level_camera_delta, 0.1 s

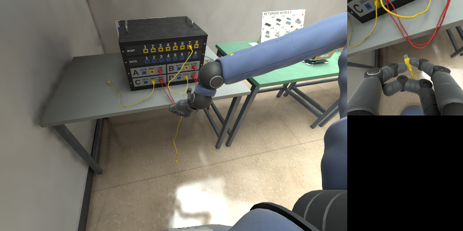R 23 563 559, -29 79 53, 95 32 4, 0, tips 0 -6 169, 15 19 177, -15 -25 119. Base. Head -14 46. Camera 1417, 0 73 69, 100 0 0

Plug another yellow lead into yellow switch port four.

R500451500498504511500t500515490i500481493m500500500 B500500500 E500500
